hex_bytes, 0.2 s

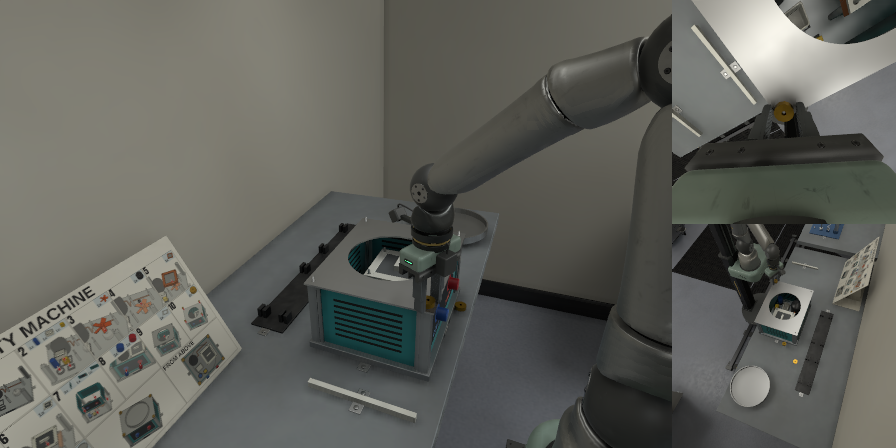R 147 482 642, 1 100 0, 78 0 63, 34. Base. Camera 671, -2 44 90, 100 5 0

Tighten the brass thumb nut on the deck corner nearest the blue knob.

8037FB8037FE80B294B09800800800
